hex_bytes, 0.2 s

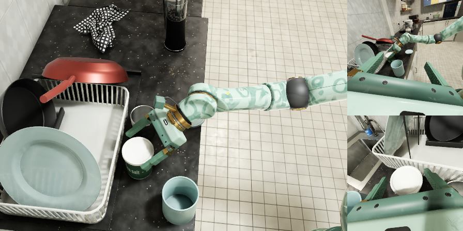R -70 800 479, -77 53 -36, -42 0 91, 99. L 171 615 172, -22 19 96, 92 37 14, 110. Camera 1806, 2 81 59, 100 -3 0

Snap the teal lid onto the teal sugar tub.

86A80B7A78008008001A18008007FF800800800000
